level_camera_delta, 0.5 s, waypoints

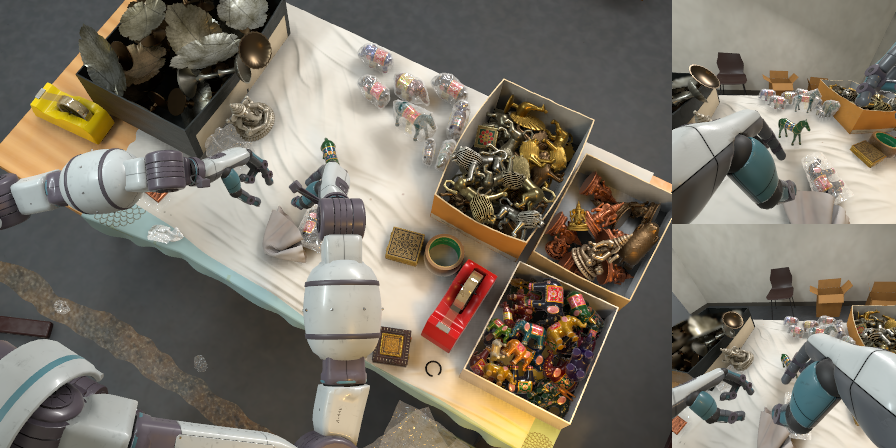R -124 1407 672, -58 80 18, 50 18 85, 22, tips 21 29 153, 24 87 155, 9 54 93. L -241 1532 738, 52 81 -28, -45 -2 -89, 22, tips 21 -28 153, 22 -88 155, 9 -54 93. Camera 1680, -4 92 39, 100 4 0

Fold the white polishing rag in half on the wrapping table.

R515560503527489513499t500501500i499499500m500500500 L513617491511479522501t500500500i500500500m500499500
